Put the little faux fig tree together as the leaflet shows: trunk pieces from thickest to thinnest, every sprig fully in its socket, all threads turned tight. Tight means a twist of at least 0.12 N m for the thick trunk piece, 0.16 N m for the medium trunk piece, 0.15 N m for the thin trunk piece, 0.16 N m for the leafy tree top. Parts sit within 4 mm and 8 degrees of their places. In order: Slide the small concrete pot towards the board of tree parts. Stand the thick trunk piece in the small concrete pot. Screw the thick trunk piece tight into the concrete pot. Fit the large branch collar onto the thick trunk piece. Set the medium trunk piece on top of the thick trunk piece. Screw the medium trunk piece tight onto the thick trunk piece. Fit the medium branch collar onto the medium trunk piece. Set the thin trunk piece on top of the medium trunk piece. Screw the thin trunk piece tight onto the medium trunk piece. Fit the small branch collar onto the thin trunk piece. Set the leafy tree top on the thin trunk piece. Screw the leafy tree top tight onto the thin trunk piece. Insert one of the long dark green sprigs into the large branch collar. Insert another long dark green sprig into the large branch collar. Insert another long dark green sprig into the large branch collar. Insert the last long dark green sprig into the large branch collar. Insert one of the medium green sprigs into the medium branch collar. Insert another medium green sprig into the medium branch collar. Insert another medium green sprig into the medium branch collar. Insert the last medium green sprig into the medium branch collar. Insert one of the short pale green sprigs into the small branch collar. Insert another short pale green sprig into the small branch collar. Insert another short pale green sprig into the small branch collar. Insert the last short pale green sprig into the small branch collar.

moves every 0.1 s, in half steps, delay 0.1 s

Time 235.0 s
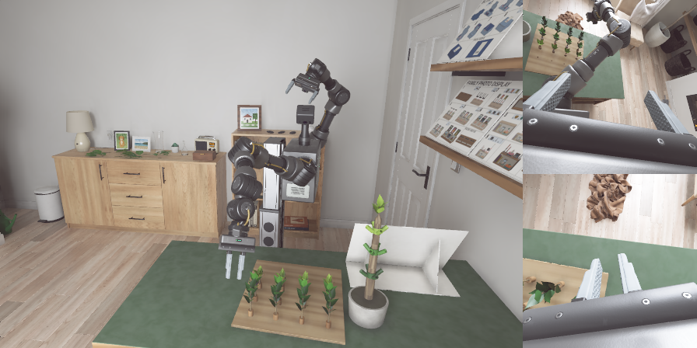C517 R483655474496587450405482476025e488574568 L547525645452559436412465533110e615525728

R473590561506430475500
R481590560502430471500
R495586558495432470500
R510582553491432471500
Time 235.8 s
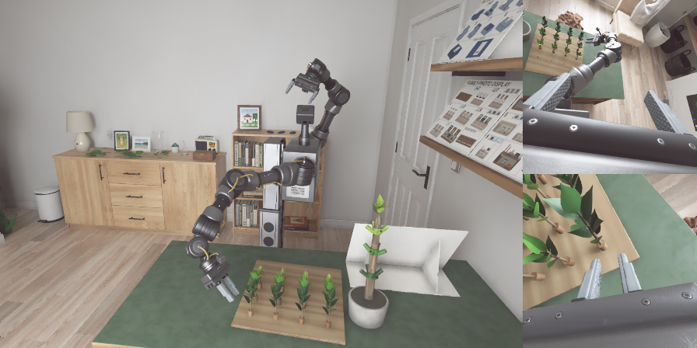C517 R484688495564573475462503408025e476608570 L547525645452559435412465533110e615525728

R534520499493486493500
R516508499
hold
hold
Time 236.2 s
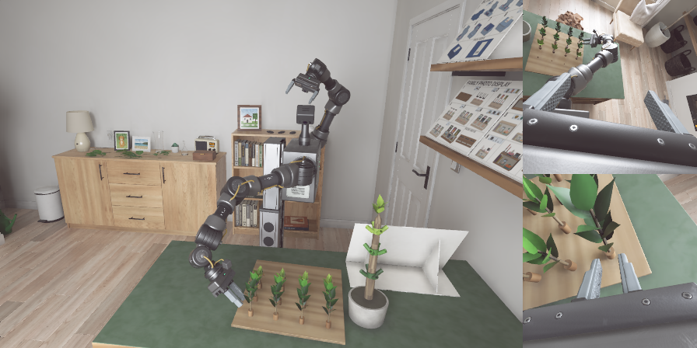C517 R490692495570569478470500405025e478614568 L548525645452559435412465533110e615525728

hold
R515506494
R531512489
R539514488
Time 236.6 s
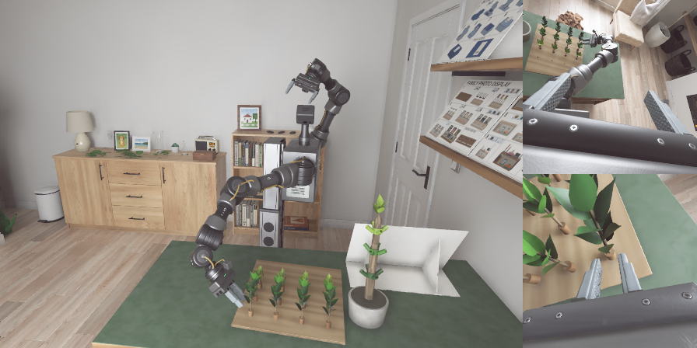C517 R492693494569569478470500405025e478614568 L547525645452559435412465533110e615525728

R531512491
R519508495
R510504498
hold
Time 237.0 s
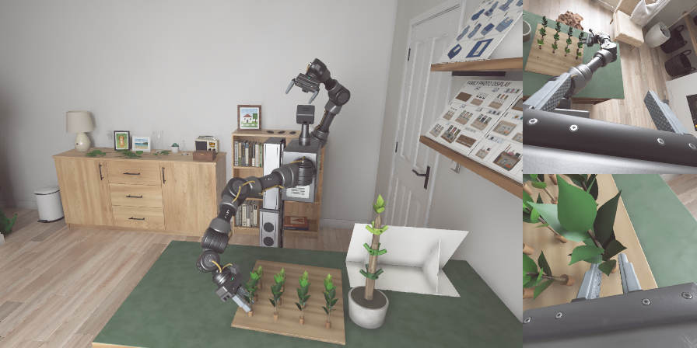C517 R497695492569569478470500405025e479615566 L547525645452559436412465533110e615525728

hold
R500498500500498502474
hold
R500500500500500500500
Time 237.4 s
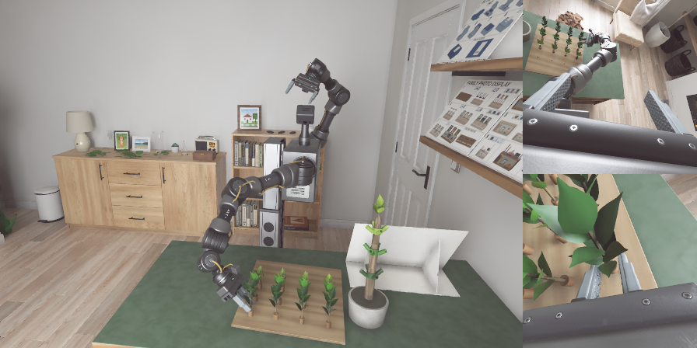C517 R498695492569569479471500404023e479615566 L547525645452559435412465533110e615525728

hold
hold
hold
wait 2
R500478500
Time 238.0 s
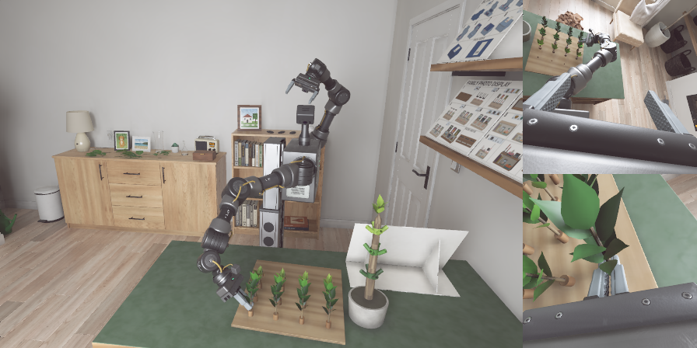C517 R497695492569569479470500404005e479615566 L547525645452559435412465533110e615525728

R500456500
R502436502502500502500
R507424503509502503500
R521408507521502505500
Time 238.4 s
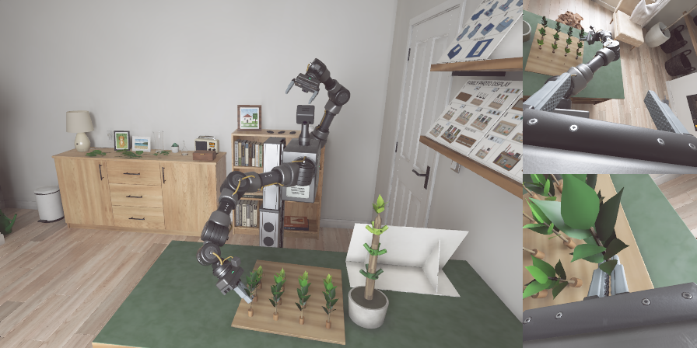C517 R498686492568570480470501405005e478609567 L547525645452559436412465533110e615525728

R538398510534504509500
R558396511546506511500
R575404510553506514500
R590418508557506513500
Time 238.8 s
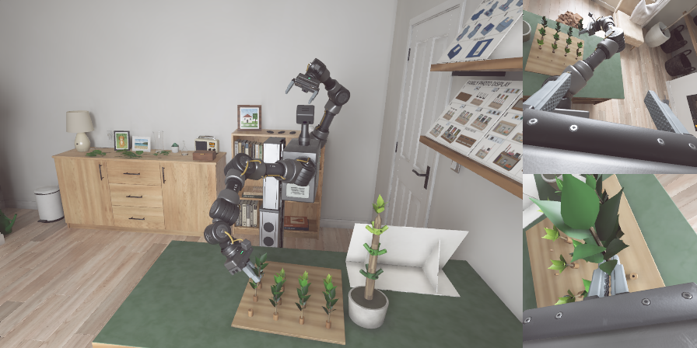C517 R506666494563578496465523409005e484589564 L547525645452559435412465533110e615525728

R600430504555506514500
R607442497551506512500
R612454492544504509500e605488435
R617466485535504507500
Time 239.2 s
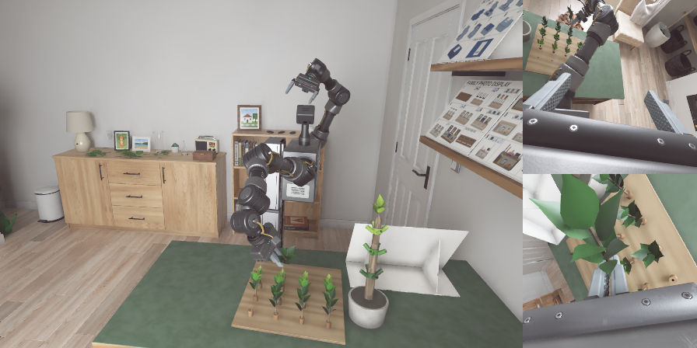C517 R527652494555580523458550424005e503576552 L547525645452559435412465533110e615525728

R622474481529504504500
R622482475523504502500
R621490471516502499500
R620494467510502498500
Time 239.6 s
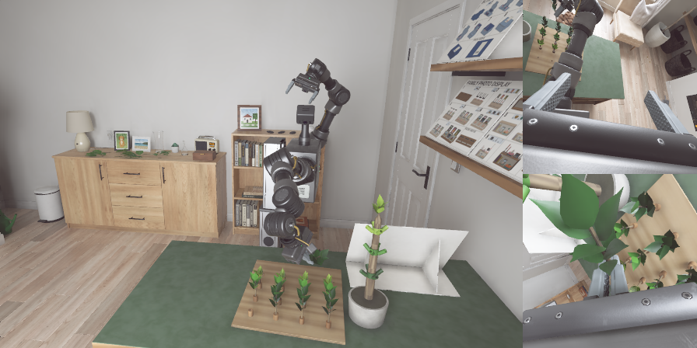C517 R551647490553577537454562436005e522578542 L548525645452559435412465533110e615525728

R622498462506502497500
R621502459501504496500
R619504459499504492500
R613504460497504492500
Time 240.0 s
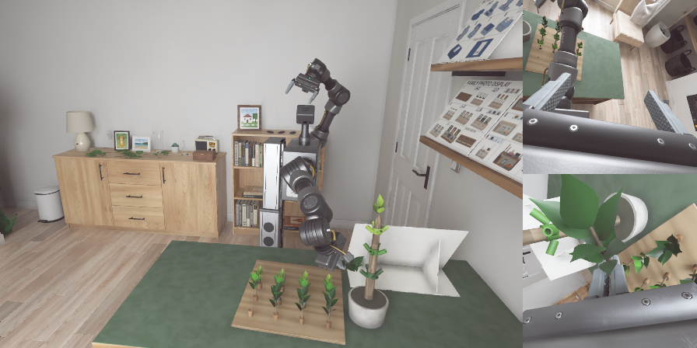C517 R576647483554574540454565440005e537585535 L547525645452559435412465533110e615525728

R604506463495504493500
R590508469495504493500
R575510478495504493500
R555512489
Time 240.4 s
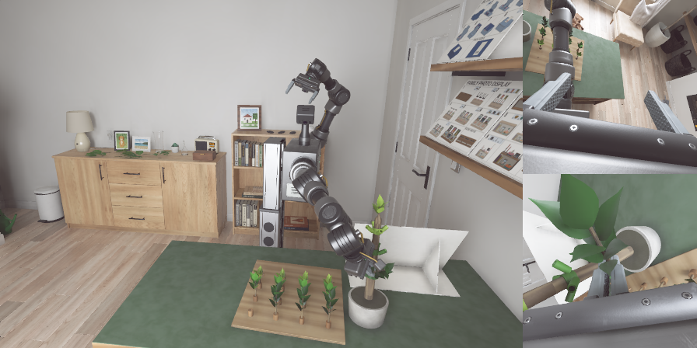C517 R596649477557573538455566439005e549594531 L548525645452559435412465533110e615525728

R538512500497502496500
R521508503
hold
R500498500
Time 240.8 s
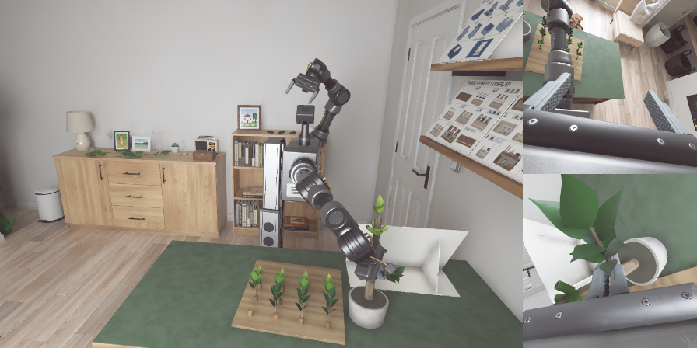C517 R603652476559572536456566439005e552597531 L547525645452559435412465533110e615525728

hold
hold
R501502504
R499504508
